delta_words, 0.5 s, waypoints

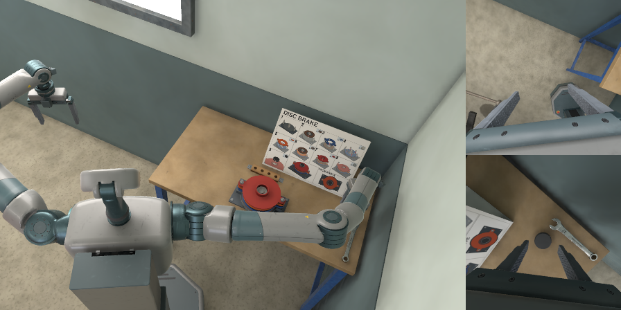R 615 1360 742, 0 100 -1, 11 -1 -99, 78. L -628 1172 1010, 0 100 0, 100 0 9, 128. Base. Camera 1442, 7 80 60, 100 -8 0

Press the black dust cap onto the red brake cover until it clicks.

R down 60 away 1 B500500500
